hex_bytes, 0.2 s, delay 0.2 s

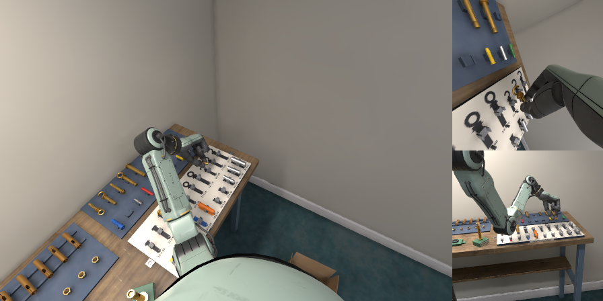R -91 667 519, 50 85 -15, 26 1 97, 0, tips 19 43 149, 22 67 151, 8 54 76, -14 52 67. Base. Camera 752, 0 76 65, 100 0 0

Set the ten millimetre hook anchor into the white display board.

7F381589E8547F08F1FFF800800800800800800800800800800800800800800800
